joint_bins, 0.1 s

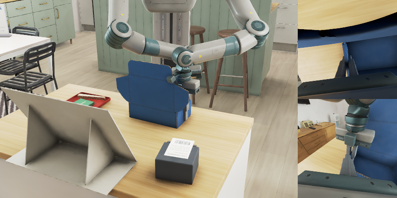R joints 57 -4 -120 99 -5 -101 124, 524 127 92, 88 8 -46, 3 -99 -11, 0. L joints 53 25 -80 89 55 -85 43, 573 114 26, 1 3 -100, -35 -94 -3, 10. Torso joints 883. Base. Camera 1872 182 674, -90 -15 -40, -15 99 -2

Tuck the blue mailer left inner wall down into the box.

128 128 128 128 128 129 128 1 128 128 128 128 128 128 128 16 128 128 128 128
